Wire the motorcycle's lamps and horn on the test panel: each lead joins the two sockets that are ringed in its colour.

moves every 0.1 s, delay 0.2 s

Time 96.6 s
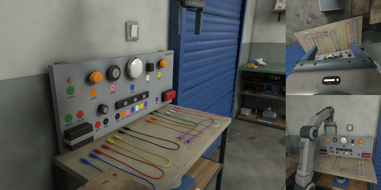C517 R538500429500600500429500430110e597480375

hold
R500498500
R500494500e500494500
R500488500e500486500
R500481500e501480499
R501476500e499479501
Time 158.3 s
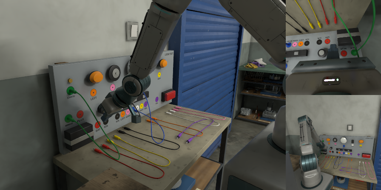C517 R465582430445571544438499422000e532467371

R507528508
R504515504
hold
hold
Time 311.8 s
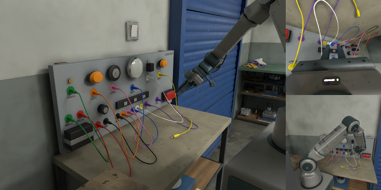C517 R542574488430570489516501401023e617472442

R503534457500476499500
R502531467500479500500
R502525478500484500500
R501515491500491500500
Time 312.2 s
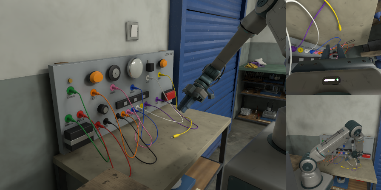C517 R543588469438571466549501413023e615480448

R500505497
R500500500
hold
R499501500500500499496
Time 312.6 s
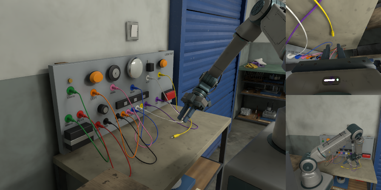C517 R544593466442570459559501419023e614483450

R496508497
R492515494
R489522491
R487526490500499500500
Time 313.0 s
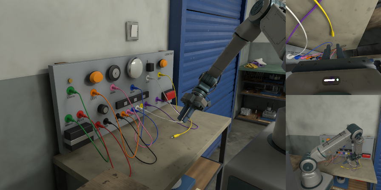C517 R543596465443571459559501419019e613485451

R489525491
R493521495
R498516498
R500513499
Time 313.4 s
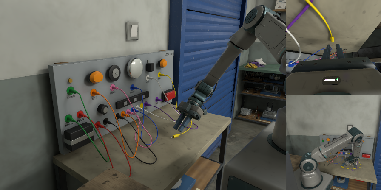C517 R538606461443571458560501420019e610493455

R500508500
hold
hold
R500499500500500500481
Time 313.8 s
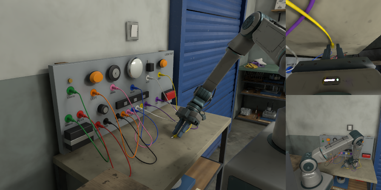C517 R538610461443571458560501420019e610496456

hold
hold
hold
hold
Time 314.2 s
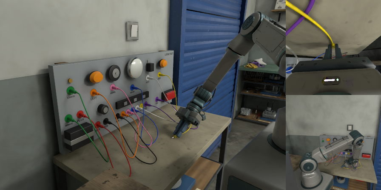C517 R538610461443571458560501420011e610496456

hold
R500488500e498489496
R500475500500501500500e499478491
R502463499500505500500e506467485
R504456499500510500500e514461479
R505453508500519501500e521459475
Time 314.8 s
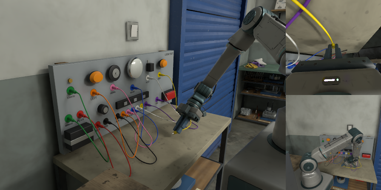C517 R538601461442571460557501418011e611487453

R503453519500527501500e522462472
R499457529499530500500e518467474
R495462535499531500500e511474478
R484474539500531500500e504486488
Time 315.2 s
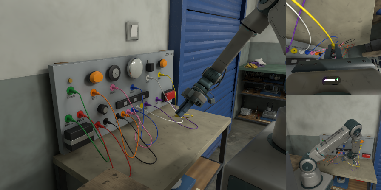C517 R539582468432571482526501404011e619471442

R474487539500531501500e500500499
R465499537501531501500e502517513
R460507535501530500500
R460510533500528499500e519559535
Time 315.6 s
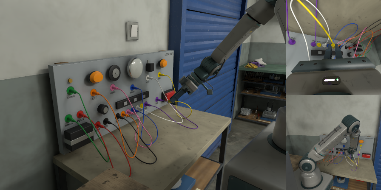C517 R529575483430570513482500402011e619470440

R463508533500527500500e511566535
R468505529501524501500e498555527
R474504522501519501500e488538519
R485503512501510501500e490520510
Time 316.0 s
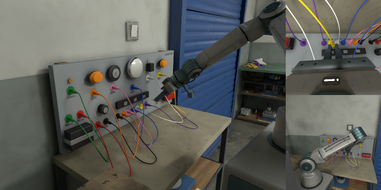C517 R514578496440571538447500415011e622492453

Re496508504
R500500500500500500500
R500500499
hold
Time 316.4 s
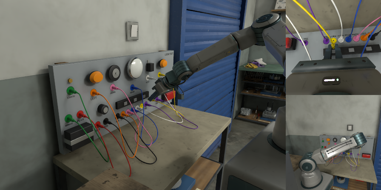C517 R510579499443570543439500421011e619497456

hold
hold
R497509502
R494519504e495520507
R492525506e494527509
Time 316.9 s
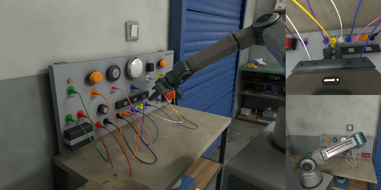C517 R510579499443570543439500420011e619497456

R493525506e493525508
R492517507e490517506
R491510507
R491503507
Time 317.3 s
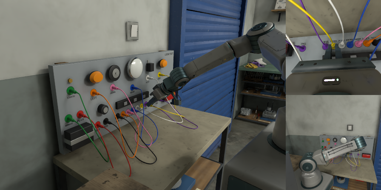C517 R506590502443570543439500420011e616507459

R492501506
R493500505
R494500505
R495500503500500500500
